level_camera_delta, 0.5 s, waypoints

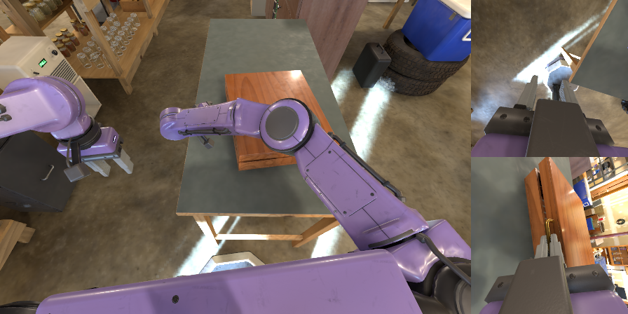R -44 503 511, 61 44 66, 53 -85 8, 8. L -294 421 237, 0 100 0, 99 0 14, 46. Base. Camera 584, 0 84 54, 100 0 0

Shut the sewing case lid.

R500512504502501500497 L500501501500500500500 B500500500
